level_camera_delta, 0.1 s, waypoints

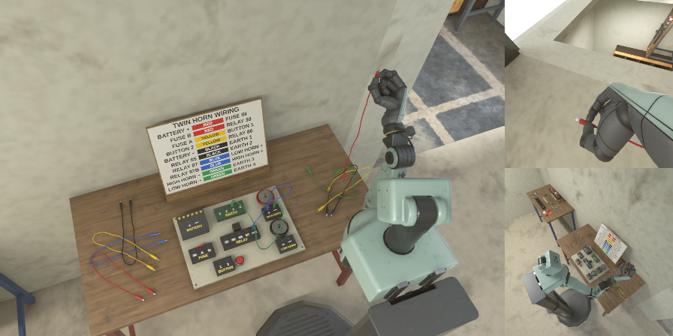R 401 874 938, -71 -43 56, 65 -9 75, 0, tips 23 43 129, 25 66 131, 8 54 76, -14 51 68. Base. Camera 1574, 2 83 56, 100 -3 0

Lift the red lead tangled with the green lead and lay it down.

R500498499500500500501t500505498i501493496m500500501r500500501 B500500500
